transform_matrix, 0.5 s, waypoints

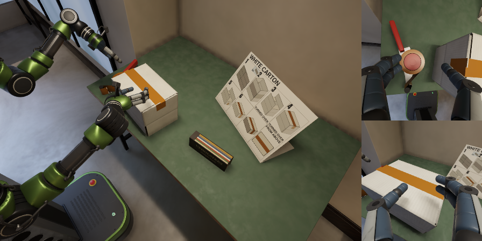R 538 -70 255, 90 31 -32, 39 -90 21, 57, tips 0 -38 146, 12 36 147, -12 36 147. L 609 251 200, 44 -19 -88, -2 -98 21, 81, tips 0 50 146, 12 -49 147, -12 -49 147. Base. Camera 277 -612 855, 39 43 -81, 74 -67 0
right matrix: 0.221 0.388 0.895 0.538 0.306 -0.899 0.314 -0.070 0.926 0.205 -0.317 0.255; gripper: 0.057; thumb: 0.000 -0.038 0.146; index: 0.012 0.036 0.147; middle: -0.012 0.036 0.147
left matrix: 0.897 -0.015 0.442 0.609 0.078 -0.978 -0.192 0.251 0.435 0.207 -0.876 0.200; gripper: 0.081; thumb: 0.000 0.050 0.146; index: 0.012 -0.049 0.147; middle: -0.012 -0.049 0.147
base: 0.000 0.000 0.000

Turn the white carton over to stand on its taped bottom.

right matrix: 0.214 0.474 0.854 0.519 0.231 -0.874 0.427 -0.095 0.949 0.106 -0.296 0.237; gripper: 0.082; thumb: 0.000 -0.054 0.146; index: 0.012 0.052 0.147; middle: -0.012 0.052 0.147
left matrix: 0.644 -0.371 0.669 0.563 -0.108 -0.910 -0.400 0.193 0.757 0.186 -0.626 0.220; gripper: 0.102; thumb: 0.000 0.062 0.146; index: 0.012 -0.061 0.147; middle: -0.012 -0.061 0.147
